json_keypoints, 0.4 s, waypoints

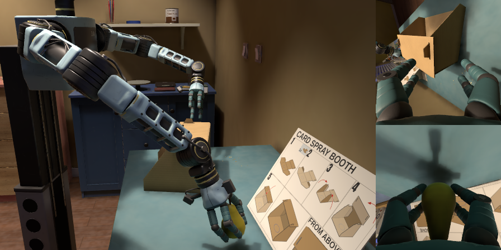R 611 -390 67, 48 -15 -87, 29 96 0, 42, tips 19 -29 131, 19 30 131, -19 29 131, -19 -28 131. L 476 250 214, -2 -71 -71, 2 71 -71, 83, tips 19 50 131, 19 -49 131, -19 -49 131, -19 49 131. Base. Camera 555 -1116 552, -8 96 -28, 100 8 -1
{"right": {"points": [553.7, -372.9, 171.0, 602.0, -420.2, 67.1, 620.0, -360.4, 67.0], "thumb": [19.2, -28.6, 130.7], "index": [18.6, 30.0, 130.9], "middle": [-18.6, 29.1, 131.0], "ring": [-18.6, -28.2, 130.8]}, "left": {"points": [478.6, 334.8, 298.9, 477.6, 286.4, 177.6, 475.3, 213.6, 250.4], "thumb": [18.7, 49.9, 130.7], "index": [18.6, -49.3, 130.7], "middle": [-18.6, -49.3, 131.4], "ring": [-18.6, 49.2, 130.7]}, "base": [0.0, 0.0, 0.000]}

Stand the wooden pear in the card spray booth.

{"right": {"points": [486.7, -330.6, 176.1, 536.1, -368.3, 70.7, 547.7, -322.3, 70.4], "thumb": [18.6, -18.8, 128.6], "index": [18.6, 12.9, 126.7], "middle": [-18.6, 11.7, 126.4], "ring": [-18.6, -13.6, 126.8]}, "left": {"points": [478.2, 334.9, 299.0, 477.2, 286.4, 177.8, 474.9, 213.7, 250.5], "thumb": [18.7, 50.1, 130.7], "index": [18.6, -49.2, 131.1], "middle": [-18.6, -49.1, 131.3], "ring": [-18.6, 48.9, 130.6]}}
